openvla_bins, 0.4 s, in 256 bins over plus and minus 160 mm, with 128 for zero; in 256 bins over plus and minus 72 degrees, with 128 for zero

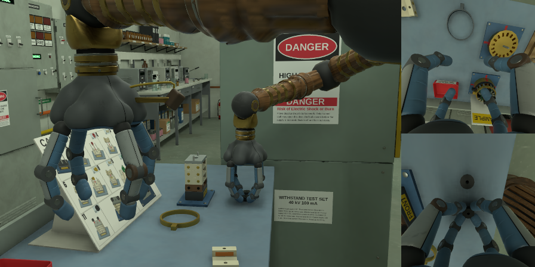R 139 193 1305, 2 98 17, 56 13 -82, 21, tips 0 -19 178, 20 0 178, -1 22 177, -20 -1 178. L -142 94 623, 2 99 17, 68 11 -72, 99, tips 0 59 179, 60 0 179, 0 -59 179, -59 0 179. Camera 1274, -2 -99 -17

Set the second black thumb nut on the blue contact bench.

129 132 129 127 128 128 8 128 128 128 129 127 128 128 128 128 128 129 127 128 128 128 128 128 128 130 128 128 128 128 128 128 128 128 128 128 128 128
